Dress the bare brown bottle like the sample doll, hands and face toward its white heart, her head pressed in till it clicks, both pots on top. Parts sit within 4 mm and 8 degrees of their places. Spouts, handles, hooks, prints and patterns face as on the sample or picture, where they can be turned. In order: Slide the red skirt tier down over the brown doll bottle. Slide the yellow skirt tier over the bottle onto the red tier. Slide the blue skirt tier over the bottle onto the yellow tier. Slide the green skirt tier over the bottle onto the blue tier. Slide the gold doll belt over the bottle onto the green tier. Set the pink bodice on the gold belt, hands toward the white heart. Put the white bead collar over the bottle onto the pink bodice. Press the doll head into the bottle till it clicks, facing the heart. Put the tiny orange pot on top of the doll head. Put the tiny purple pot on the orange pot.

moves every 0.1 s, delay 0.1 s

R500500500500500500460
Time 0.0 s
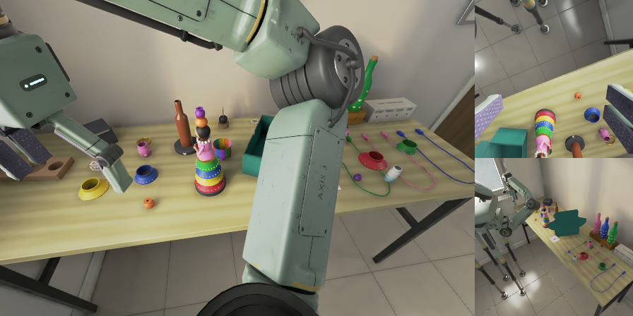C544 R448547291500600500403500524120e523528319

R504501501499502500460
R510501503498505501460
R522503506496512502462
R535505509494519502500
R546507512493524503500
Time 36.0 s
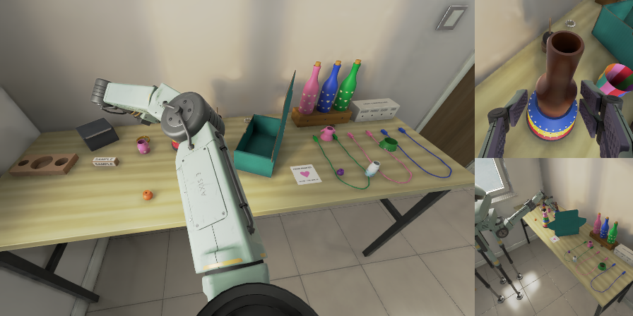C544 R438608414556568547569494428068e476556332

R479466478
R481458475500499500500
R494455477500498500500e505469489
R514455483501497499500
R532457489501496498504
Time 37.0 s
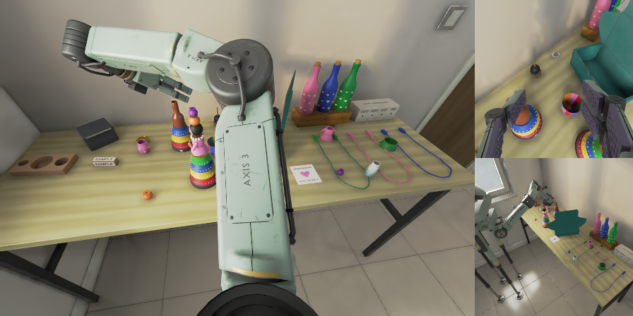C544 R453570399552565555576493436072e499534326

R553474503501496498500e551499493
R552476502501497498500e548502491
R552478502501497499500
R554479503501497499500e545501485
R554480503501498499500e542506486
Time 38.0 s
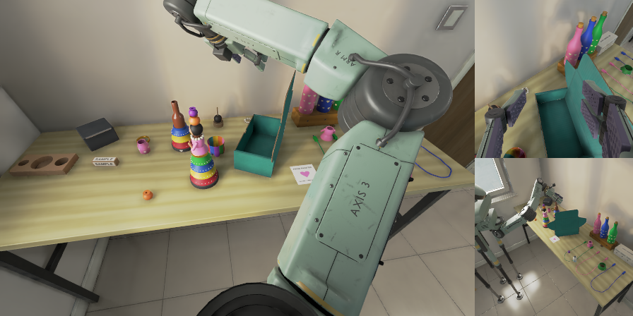C544 R508548401549561563582492444072e546535312

R557492502501501499500e531517485
R557496501501502499500e529520487
R556500501501503499500
R557503501501503498500
R558506501501503498500
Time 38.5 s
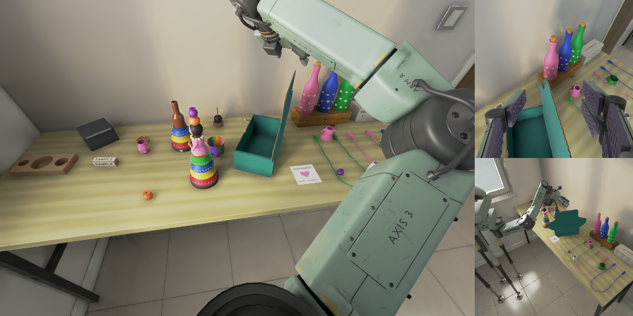C544 R538545402551559562581492442072e562541303

R557511502500503499500
R555514502500503499500
R555517502
R554519502501502499500
R552521502
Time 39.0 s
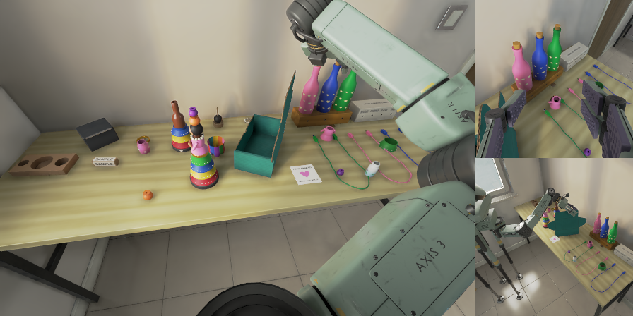C544 R568552403555558560578490438072e573548293

R551522502
R553524503500500499500
R552525504
R551526504501499499500
R549526504501498499500
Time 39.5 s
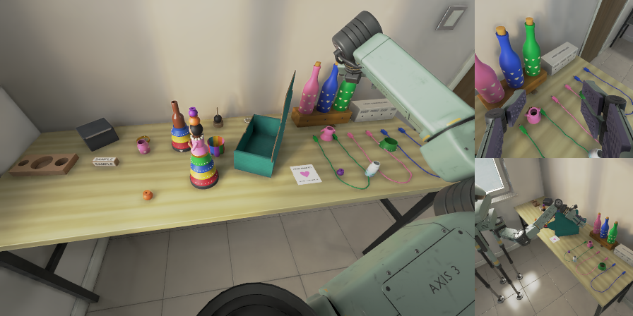C544 R595564405556557560577490438072e580557285

R550527504500498499500
R549527504500498499500
R548529504501497499500
R548531504501497499500
R547531505501497499500
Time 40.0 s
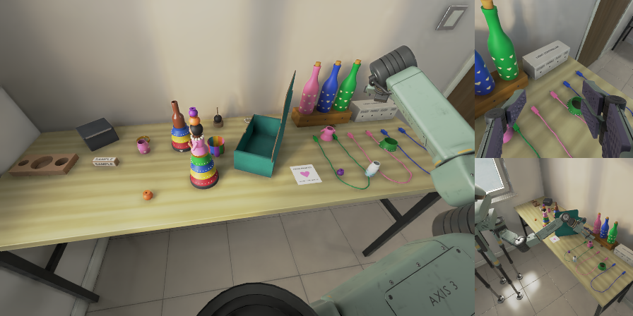C544 R621579407554556563580489441072e584568281

R545532505501497499500
R543534505501497499500
R534529504501497499500
R516514503
R503502501
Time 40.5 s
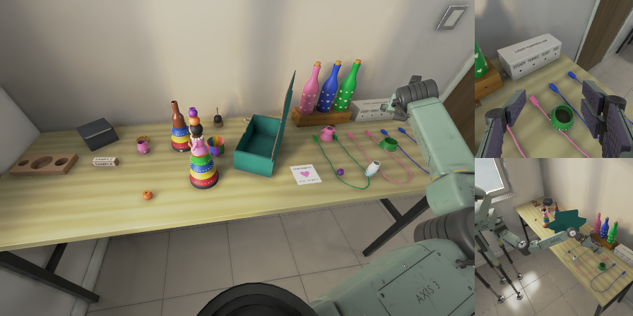C544 R642595409551555566583488445072e584578283

hold
R500500500
R508509501
R523525503500498500500
R531539504500497500500
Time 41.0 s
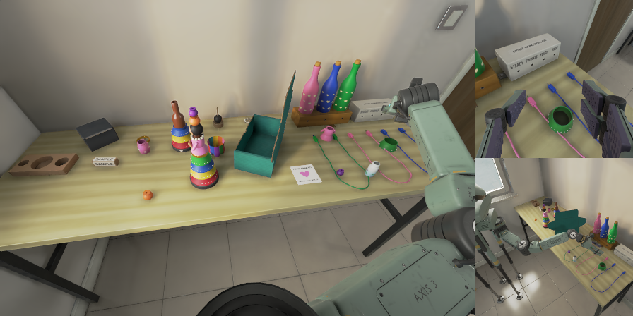C544 R644597409551555566583488445072e584579284

R528542504
R518535502500499499500
R509526501
R503515500
R500506501
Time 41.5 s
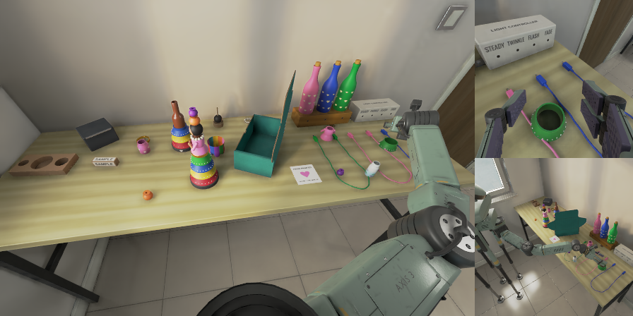C544 R655614410550555567584487448072e581587289

hold
hold
hold
R500506500
R500513500
R500522500
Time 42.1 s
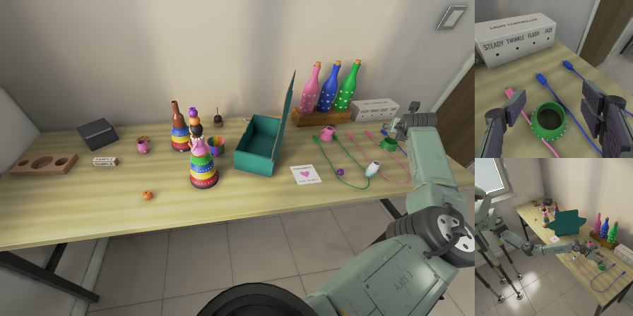C544 R655616410550554567584487448072e581588290

R500527500
R500524500
R500517500
R500508500
R500503500
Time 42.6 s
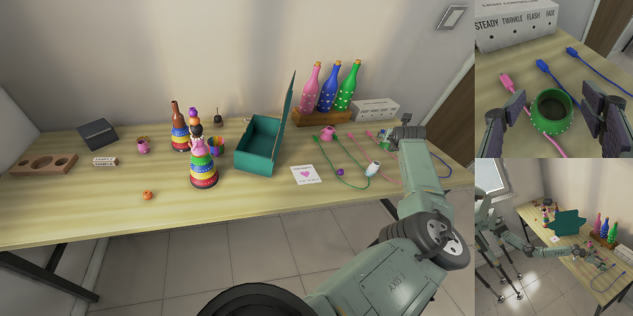C544 R655627410550554567584487448072e580593290

hold
R500500500500500500471
hold
hold
hold
hold
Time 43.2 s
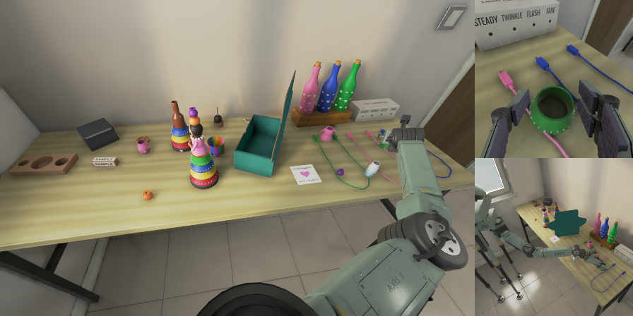C544 R655628410550554567584487448060e580594290

hold
hold
R500500500500500500491
hold
hold
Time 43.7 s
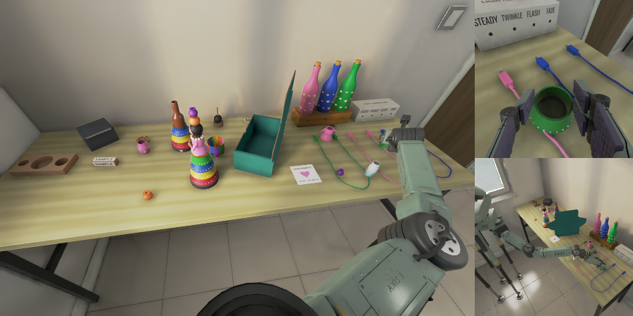C544 R655628410550554567584487448050e580594290

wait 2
R500493500
R500484500
R498470500
R495459500
R489451501
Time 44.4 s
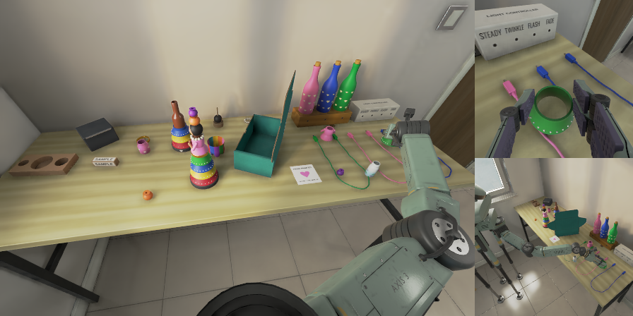C544 R654619410550554567584487448050e581591289

R483448502500500501500
R476448503
R471451503
R466454504499500500500
R463456504
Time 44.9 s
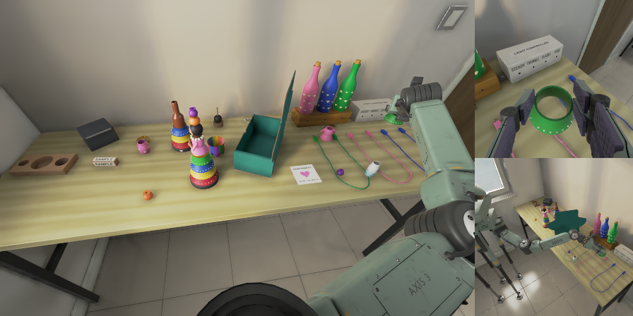C544 R643593411550555567584488448050e583579287

R459459505
R458462505500501501500
R456464505
R455465505499501500500
R453467505
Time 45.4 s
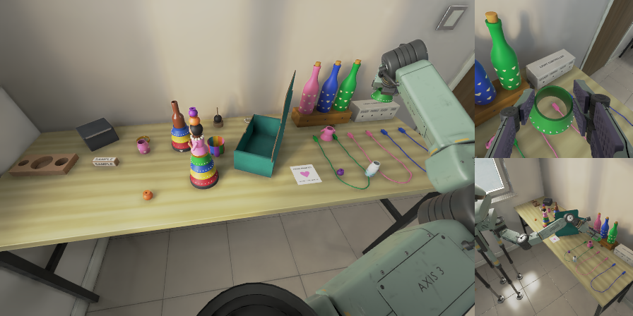C544 R621572414550555567584488447050e582567287

R452469505
R451471505500501501500
R452472505
R450473505499501501500
R449475505499501500500
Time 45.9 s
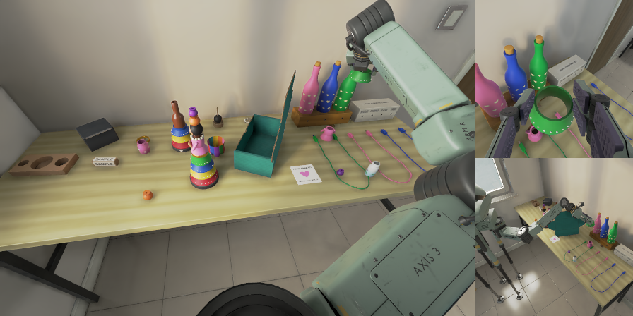C544 R596557416551556565583488445050e576556292

R447477506
R447478505500502500500
R447481505
R446482505500502500500e476491523
R446486504500502500500e476498526
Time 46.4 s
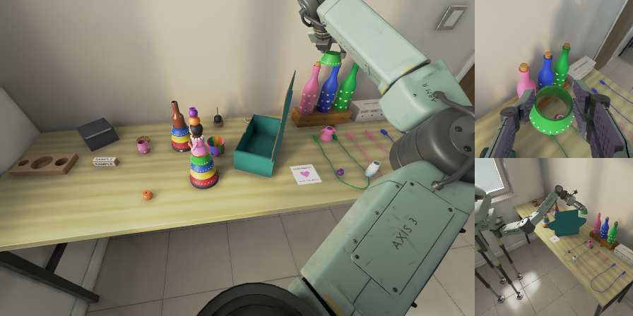C544 R568545419553556564581488443050e566546301

R444489504500502500500e473495525
R444491503501503499500e471491521
R443493502501503499500
R443497502500503500500
R443501502500503500500
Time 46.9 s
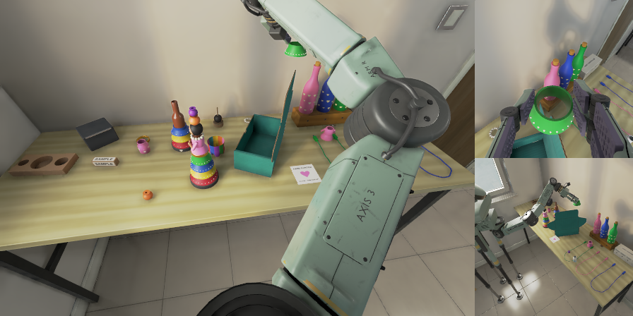C544 R538540420556555562579488439050e552542313

R443504501500503500500
R442507500501503500500
R445509499501504500500
R444511498500504500500
R445512498500504500500
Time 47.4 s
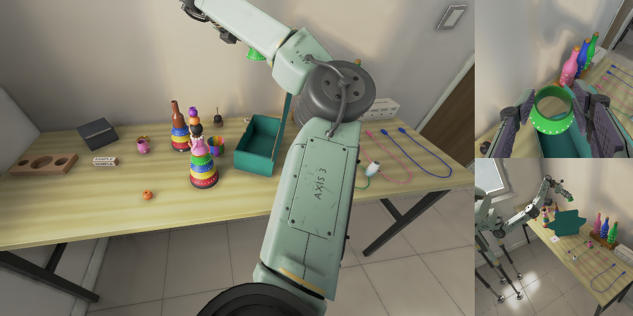C544 R509543420560554558574488434050e533540323

R443513497500504500500
R444515496500504499500
R446516496500504499500
R447517496500504500500
R446518496500504501500
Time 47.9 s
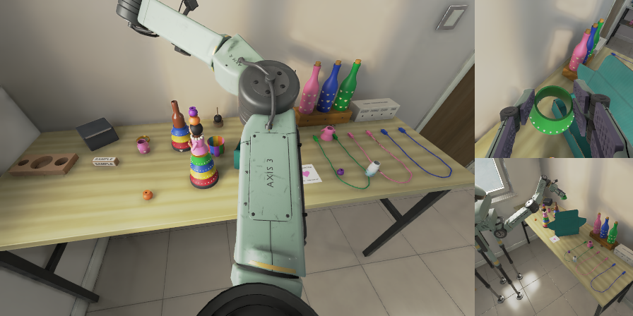C544 R480550419565554553569488429050e509542330

R446519495500504500500
R447521495500504500500
R449523495501504500500
R450525495501504500500
R454528495500504500500
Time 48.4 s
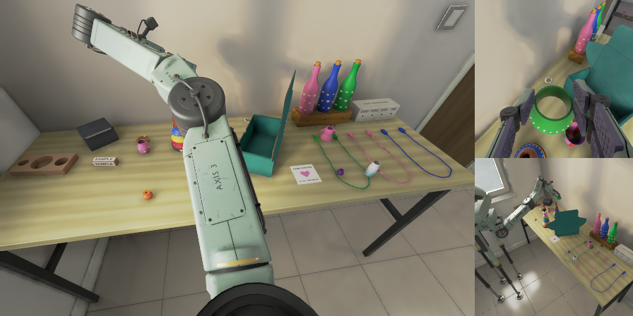C544 R452561416569554548563488423050e480549331

R462529496500503500500
R476524498
R489516499
R497509500
hold
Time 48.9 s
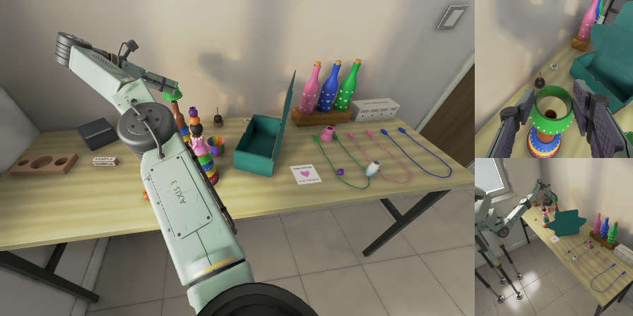C544 R438573415571554546560488421050e458558325

hold
R500499500500501500500
hold
hold
R501506500
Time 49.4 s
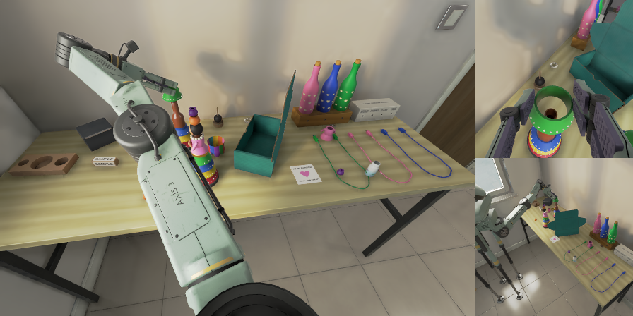C544 R438573415571554545560488421050e457558324

R501514499
R501526500
R500536500e514511510
R500542500
R500542500
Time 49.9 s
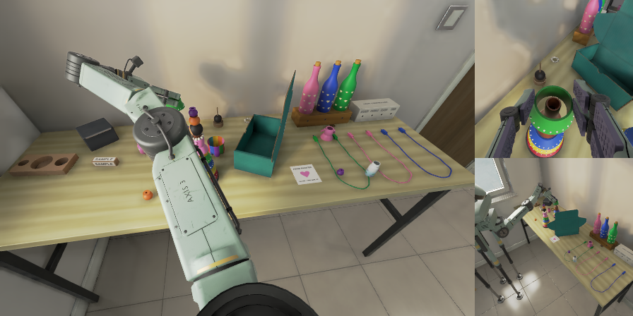C544 R438586415571554545560488421050e462562328

R500539500
R500533500
R500522500
R500513500
R500506500
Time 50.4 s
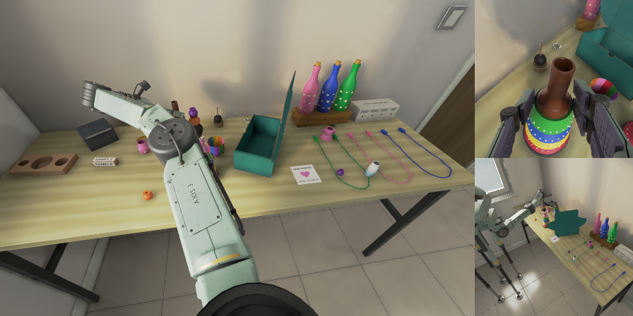C544 R438602415571554545559488421050e466570331

hold
hold
hold
R500500500500500500518
hold
hold
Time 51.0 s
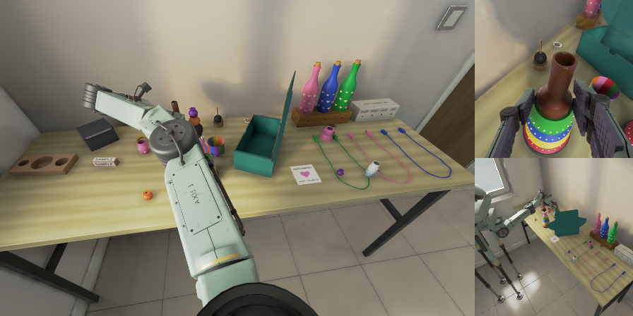C544 R438603415571554545560488421052e466571331

hold
hold
hold
R499498499
R496493496
R490484492
